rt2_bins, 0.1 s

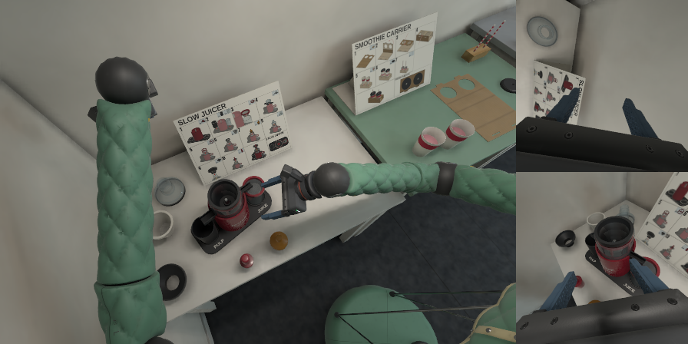R 684 185 263, 48 62 -62, 79 -61 0, 90. L 1026 316 490, 63 -8 -77, 76 -15 64, 74. Base. Camera 454 346 972, 40 -25 -88, -61 -79 -5

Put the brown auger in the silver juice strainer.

0 114 120 121 128 128 133 52 128 128 128 128 128 128 83 128 128 128
